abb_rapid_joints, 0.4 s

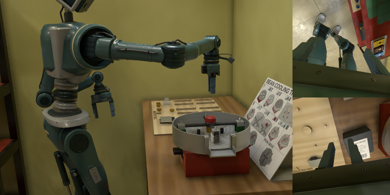R joints 79 53 -76 78 -98 94 55, 530 -361 215, 0 -1 -100, -51 -86 1, 31. L joints -22 14 -12 135 22 -105 50, 227 156 37, 0 -24 -97, 44 -87 21, 110. Torso joints 485. Base. Camera -457 -1440 549, 50 83 -24, 85 -52 -5
T_ROB_R: MoveAbsJ [78.8,53.0,-75.7,78.4,-97.9,94.1,54.7], vmax, fine, tool0;
T_ROB_R: g_MoveTo 30.6;
T_ROB_L: MoveAbsJ [-22.1,14.1,-12.3,135.4,22.0,-105.1,50.0], vmax, fine, tool0;
T_ROB_L: g_MoveTo 110.0;
Set_torso [484.6];
Set_base [0.0,0.0,0.0];

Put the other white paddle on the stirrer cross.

T_ROB_R: MoveAbsJ [79.7,38.1,-76.4,76.6,-99.7,95.3,67.9], vmax, fine, tool0;
